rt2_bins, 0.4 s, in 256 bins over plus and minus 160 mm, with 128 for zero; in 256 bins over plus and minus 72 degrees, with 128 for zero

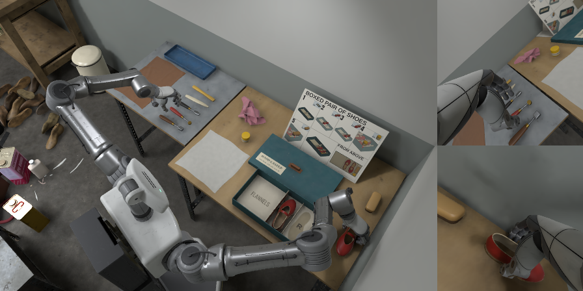R 729 -479 29, 0 0 -100, 19 -98 0, 58, tips 12 14 134, 25 88 135, 7 87 135, -11 88 132. L 469 493 194, 1 0 -100, -100 0 -1, 45, tips 14 -20 134, 25 -81 135, 6 -81 135, -11 -82 131. Base. Camera 16 -533 1493, 31 45 -84, 78 -63 -4

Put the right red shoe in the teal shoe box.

0 128 128 128 128 128 128 169 130 138 129 128 118 128 128 118 128 128 118 128 128 128 128 128 128 128 143 128 128 128 128 128 128 128 128 128 128 128 128 128 128 128
